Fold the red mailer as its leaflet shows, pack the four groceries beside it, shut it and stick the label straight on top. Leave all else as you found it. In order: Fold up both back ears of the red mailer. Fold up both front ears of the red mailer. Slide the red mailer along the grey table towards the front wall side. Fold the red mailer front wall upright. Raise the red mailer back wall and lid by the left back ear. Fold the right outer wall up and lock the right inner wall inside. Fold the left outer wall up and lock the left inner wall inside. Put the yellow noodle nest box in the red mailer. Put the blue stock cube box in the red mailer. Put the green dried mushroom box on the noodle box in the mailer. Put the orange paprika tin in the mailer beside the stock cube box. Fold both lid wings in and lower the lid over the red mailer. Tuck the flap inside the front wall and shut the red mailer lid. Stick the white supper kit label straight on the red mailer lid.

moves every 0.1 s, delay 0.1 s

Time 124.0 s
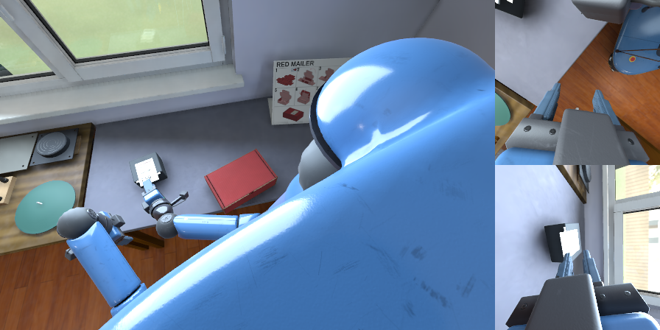C562 R406684326442533574480406526023e518651279 L393688281493599508567510426064e444651216 E457562

R494528509514500510500
R494525508513499509500
R492518509509499507500
R490509512
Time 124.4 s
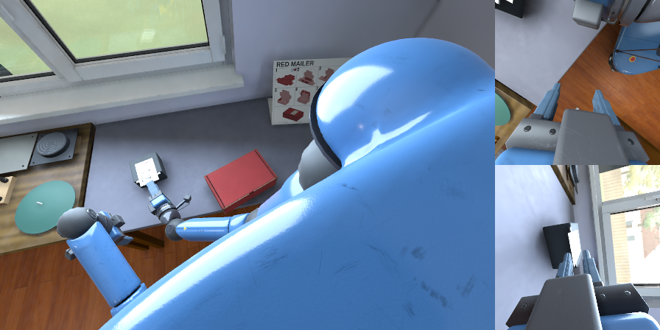C562 R404695330439511579492401509023e510649279 L393688281493599508567510426064e444651216 E457562

R490502513500500501478
R493500510
R496500506
hold
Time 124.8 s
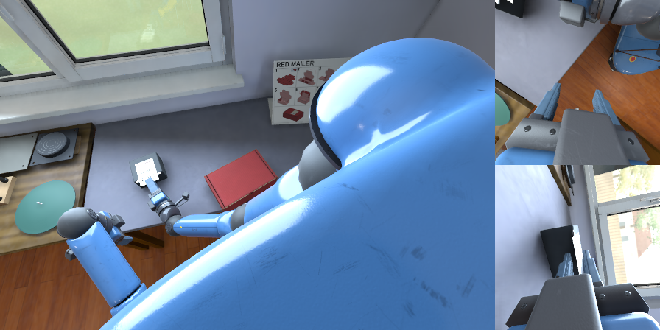C562 R400697335439507579496400506023e501646281 L393688281493599508567510426064e444651216 E457562

R500500501
hold
R500501500
hold
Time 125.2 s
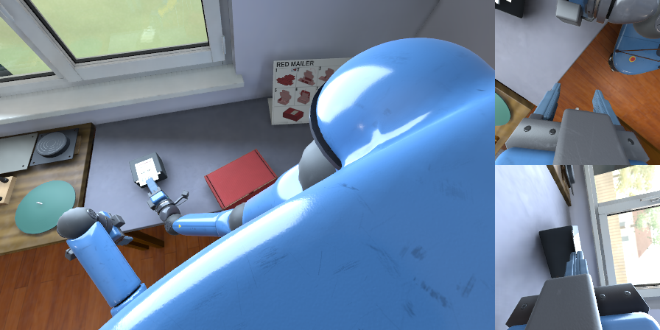C562 R400697335438507579496400506000e500646282 L393688281493599508567510426064e444651216 E457562

hold
hold
hold
R500496500 L500500503501496499460
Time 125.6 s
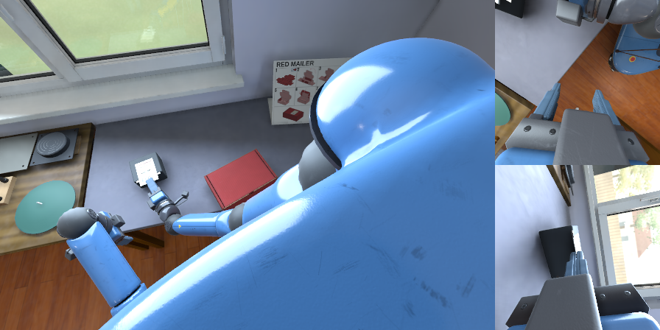C562 R400697335438507579496400505000e500646282 L393688281493599508567510426064e444651216 E457562

R500491500 L500500506501491497460
R500485500 L501500509501486496460
R500481500 L501499510502483496500
R500477500 L501498510502483496500
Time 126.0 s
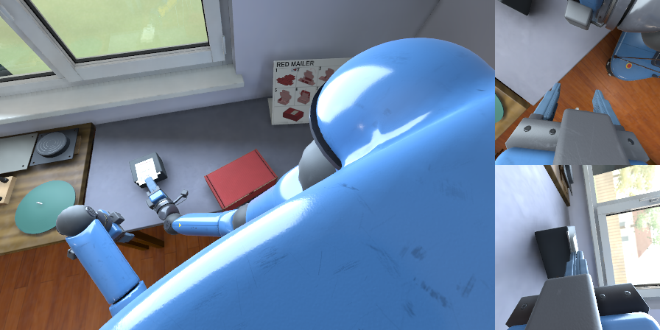C562 R400692335439507579496400506000e505648281 L393688284496600509578508438055e443650219 E457562

R503476500 L501498510502483495460
R518478503 L501499510503482495466
R535481507 L500499509502482495500
R543483508 L501497509502483495500
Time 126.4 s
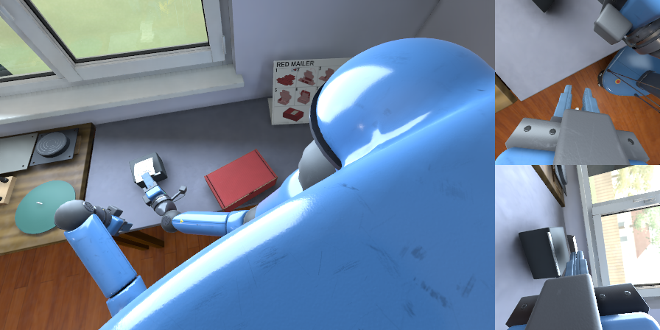C562 R403684336439508579495400506000e513650280 L393687288500599511591505458020e441650221 E457562

R542484508 L501497510502483495500
R534487507 L501497509502482495500
R523491504 L500497509502482495500
R511495502 L499498509502483494500
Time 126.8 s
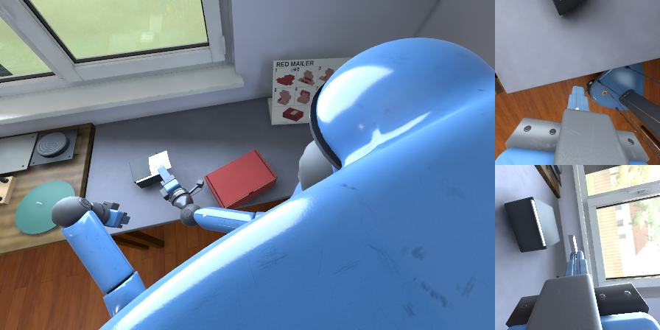C562 R421676339438508578495400506000e534652277 L393686293505599515599497488000e438649223 E457562

L499498508502483494500
R500500500 L500497508502483495500
L501496509502483495500
L501496509502483495500
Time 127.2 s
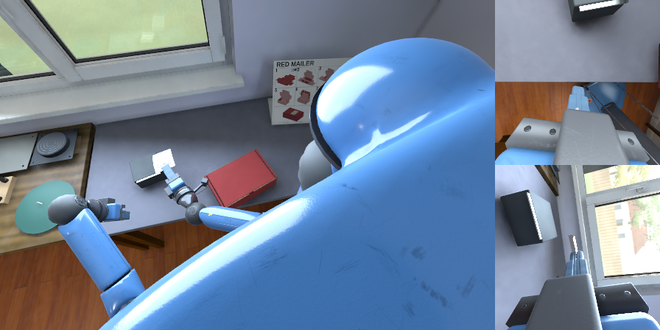C562 R423676340439507579495400506000e535652277 L394685296508598519599490510000e437649225 E457562

L501496508502482495500
L501497508502482494500
L500497508502483494500
L500496508501483495500
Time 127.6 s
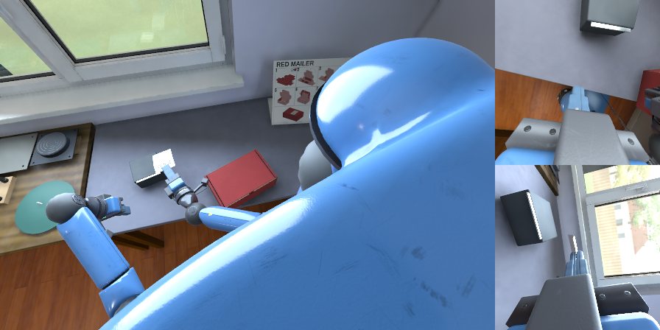C562 R423676339439507579496400506000e535652277 L394684300511596525590480539000e436648226 E457562

L501496508501483495500
L501496508502483494500
L501496508502483494500
L500496509501483495500
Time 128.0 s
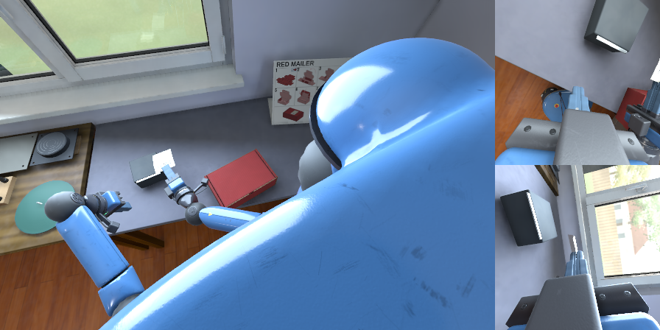C562 R423676339439507579496400506000e535652277 L394682303511595529577473558000e436648226 E457562

L500496509501482495500
L501497508501482495500
L501497508501483494500
L501496509501483494500
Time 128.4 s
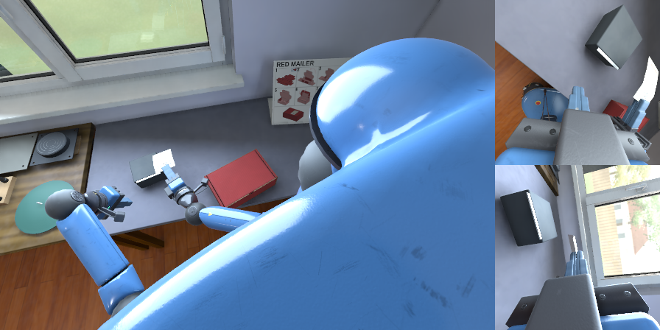C562 R423676339439507579496400506000e535652277 L394681308510593534553466577000e436648227 E457562

L501496509501483495500
L501496509501483495500
L501497508501483495500
L501497507501486496500
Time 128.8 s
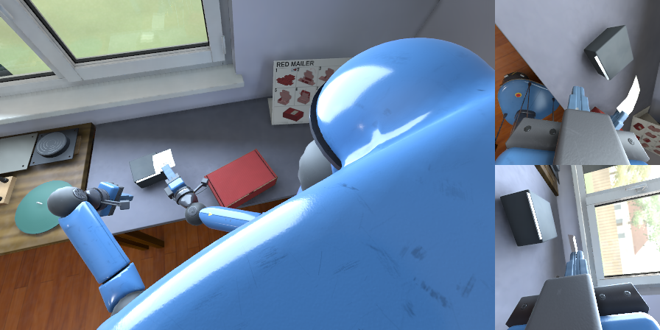C562 R423676339439507579496400506000e535652277 L394679311509592538532461587000e436647228 E457562

L500498505501490497500
L500499503
hold
L500500500500500500500
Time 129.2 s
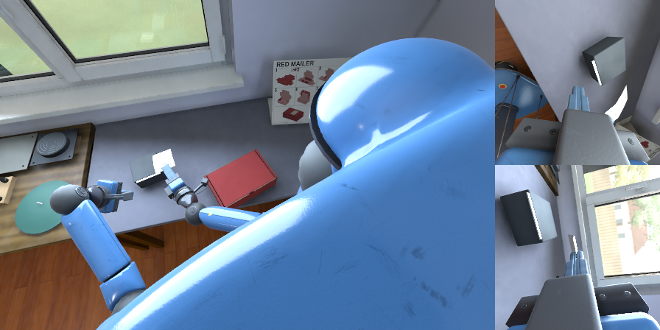C562 R423676339439507579496400506000e535652277 L395678314507591540516459590000e436647228 E457562

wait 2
B497496495
B491489486
L502499500 B485481475
B479475467
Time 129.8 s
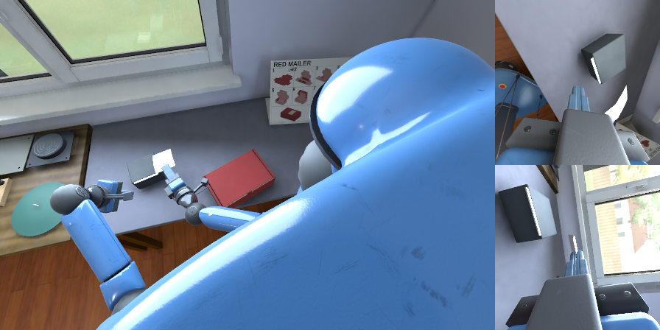C562 R424676340439508579495400506000e539652278 L396679314508591540516459590000e440647230 E457562

B474470459
B470466454
B469464451
B469463451
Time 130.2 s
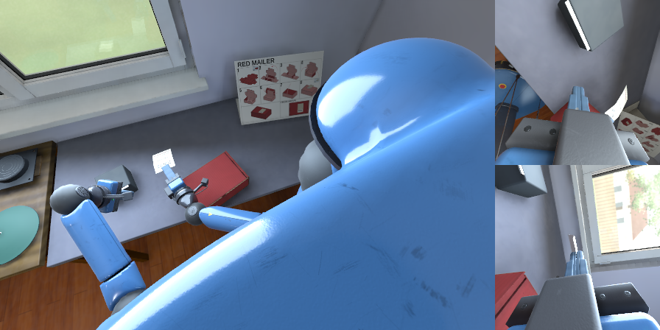C562 R423676339439507579496400506000e538652277 L395678313507591540516459590000e439647229 E457562

B470465452
B471467455
B475471460
B480477467
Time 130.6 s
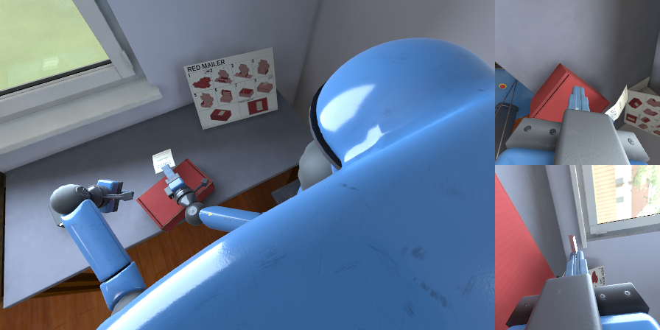C562 R423676339438507579496400506000e537652277 L394678313507591540516460590000e437647229 E457562

B486483476
B492490486
hold
hold
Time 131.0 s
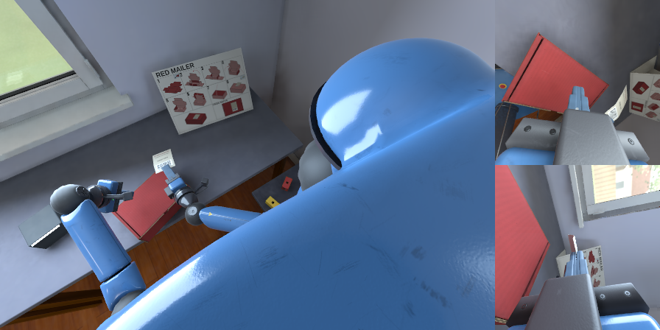C562 R422676339438507578496400506000e533652277 L394678313507591540516460590000e435647228 E457562

hold
hold
hold
hold
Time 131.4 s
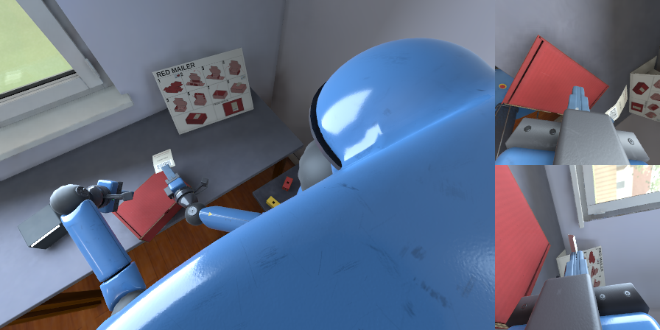C562 R423676340439507579495400506000e536652277 L395679314507591540516459590000e437647228 E457562

hold
hold
hold
hold
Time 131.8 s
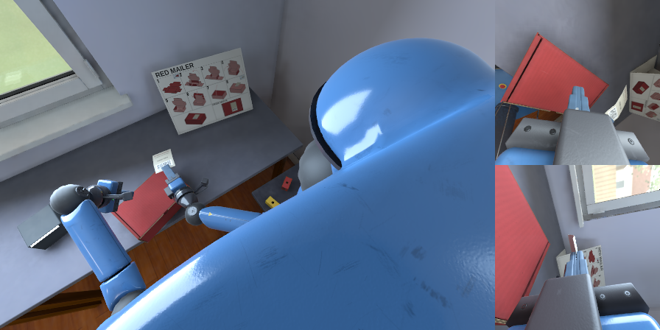C562 R423676339439507579496400506000e535652277 L395678314507591540516459590000e436647228 E457562

E504500
E524498
E555496
E589494
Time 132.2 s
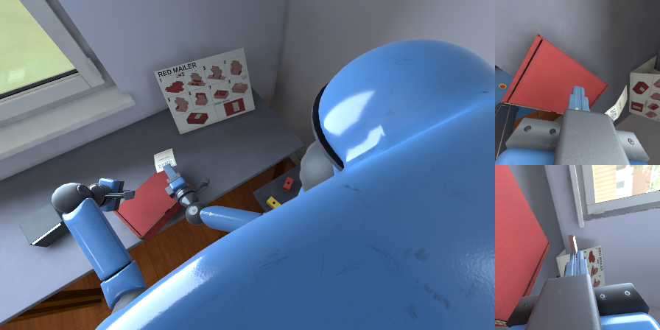C562 R428676343443507582496400506000e537652275 L399678319509591540521459589000e436647232 E460562

E616492
E632490
E634490
E621491
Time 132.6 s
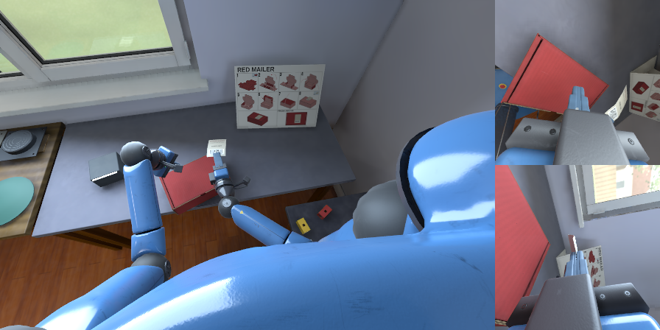C560 R490677364488507599499400507000e553653253 L453679356527591530561459568000e443648262 E489560

E594493
E558496
hold
hold
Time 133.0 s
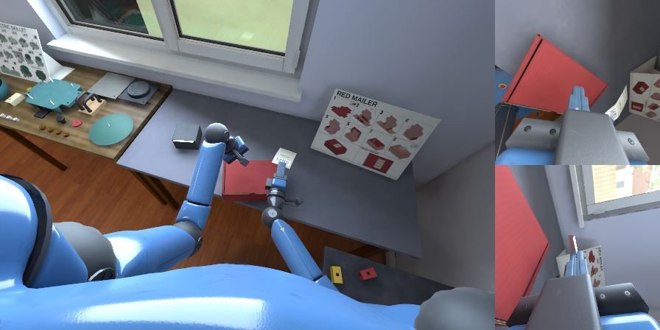C558 R541677358527507596502400507000e557653231 L504680365536591518582459540000e459649281 E511558

hold
hold
hold
hold
R489502495500495500500
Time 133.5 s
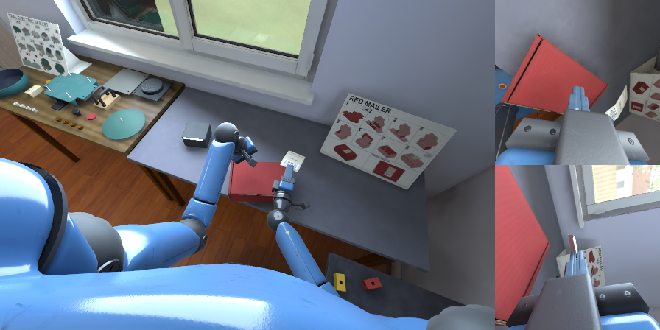C558 R544677357529507595502400507000e557653230 L506680365537591517583459538000e460649282 E512558

R476505490500490500500
R466508485500485500500
R459509483500482500500
R456510481500481500500
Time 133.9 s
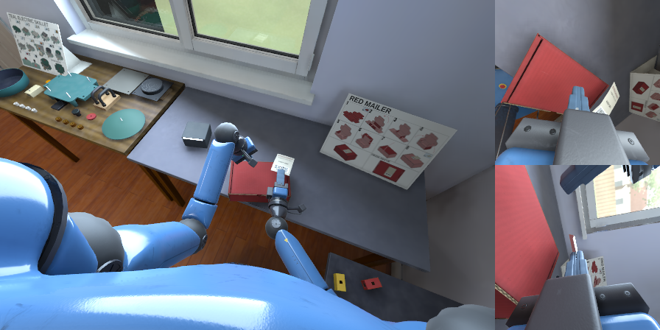C558 R530680351509507599501400507000e560653225 L506680365537591517583459538000e460649282 E512558

R457510482500481500500
R465508485500484500500
R475506490500489500500
R486503495500494500500
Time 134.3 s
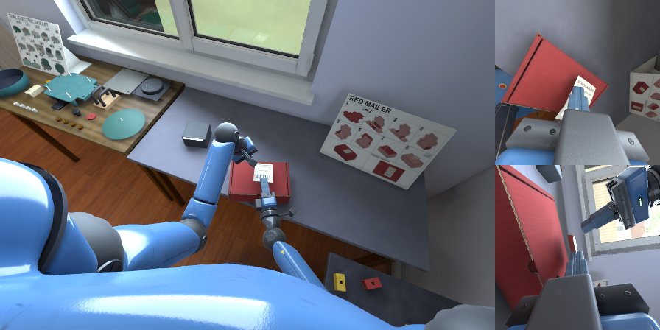C558 R516684345488507599499400507000e562653222 L506680365537591517583459538000e460649282 E512558

hold
hold
hold
hold
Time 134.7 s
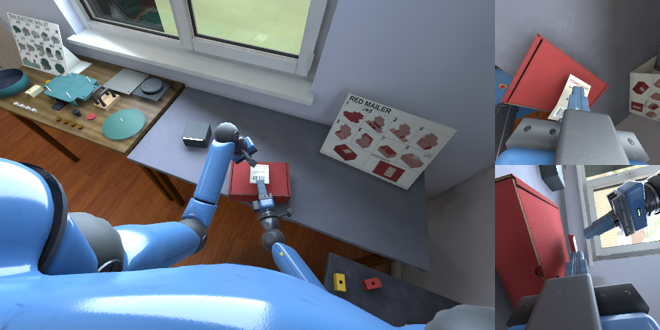C558 R514684344484507598499400507000e562653222 L506680365537591517583459538000e460649282 E512558

R500512499 L508508502
R500523499501499500500 L517516504
R500520500 L520519505
R500512501 L519519505
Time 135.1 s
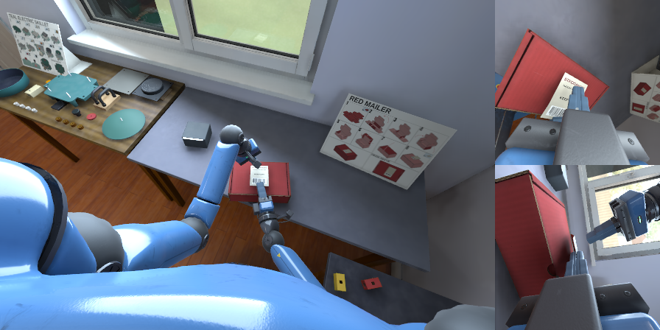C558 R514691344483506598499400506000e561653225 L512685366537591517583460539000e462648283 E512558

R500509500 L514522502
R500509499 L508525500
L503522499
R500501500500500500513 L500515499
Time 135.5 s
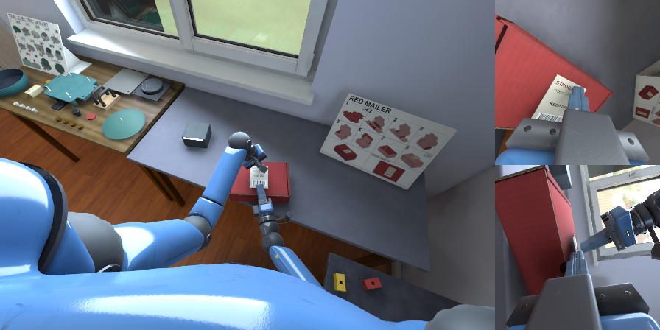C558 R514694344483506598499400506000e560653226 L516695367537591517583460538000e464648284 E512558

R500499500 L499508500
R500498500
R500497500
R501500497
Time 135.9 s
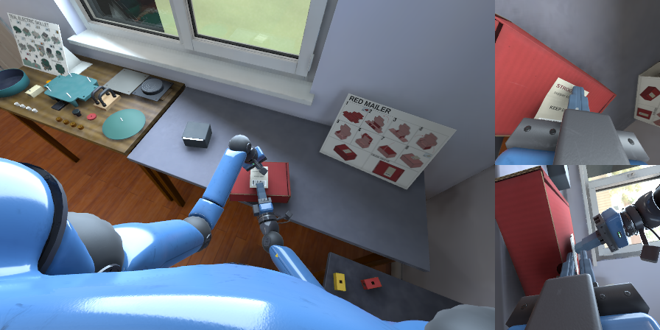C558 R513693345483506598499400506013e560653227 L517697368537591518583459538000e463648284 E512558

R503499485
R505498471 L499503500
R506497466 L499498499
R508495467 L499493497
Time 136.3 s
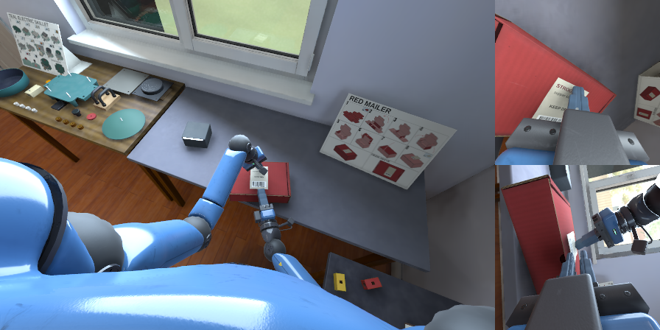C558 R515692336484507598499400506013e564652221 L517696367537591518583459538000e463648284 E512558

R520491473 L499494487
R532487478 L499499478
R538485480 L499507482
R536486481500501500540 L500509492
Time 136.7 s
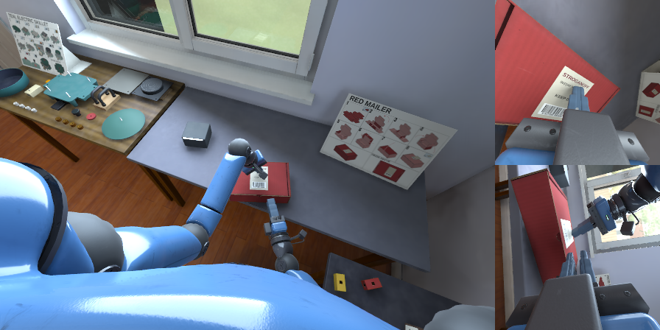C558 R528687323483507598499400507013e573647203 L516696360537591517583459538000e462650278 E512558

R522492489500501500540 L500500498
R507498498500500500540 L500493496
R500501502500500500540 L500493488
R500500501500500500540 L499500479
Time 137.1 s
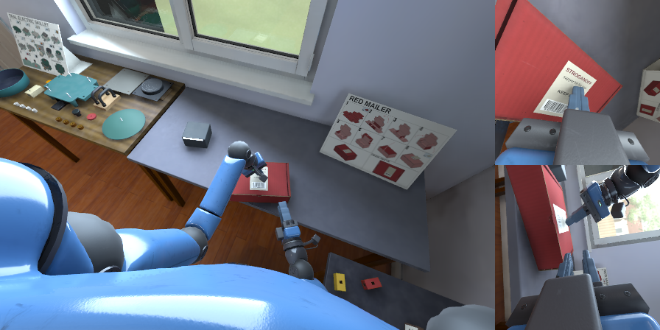C558 R533685320484507598499400507029e572645197 L516695359537591517583459538000e461650277 E512558

R500499499500500500540 L499508483
R500499498501500500535 L499510492
L500500498
R500501501 L500492496
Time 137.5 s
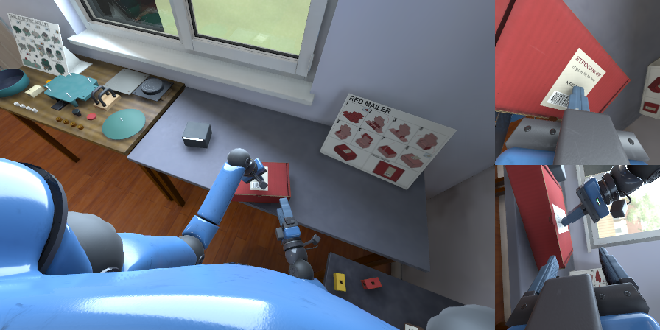C558 R533685321484506598499400506085e572645198 L516697353537591518583459538000e459652272 E512558

L500493487
L499499478
L499506483
L499510493
